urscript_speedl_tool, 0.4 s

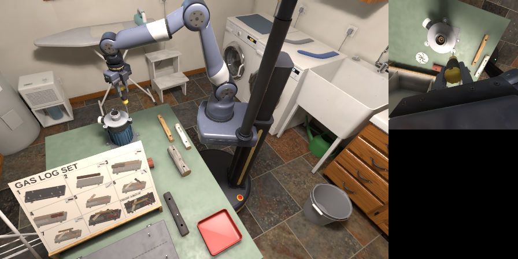R -302 597 770, 0 100 -1, 52 1 86, 31. Base. Camera 1724, 3 74 68, 100 -5 0

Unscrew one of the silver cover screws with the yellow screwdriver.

speedl(in_tool([-0.001, 0.001, -0.014, 0.00, 0.01, 1.60]), a=5)
rq_move(205)
set_base([0.000, 0.000, 0.000])
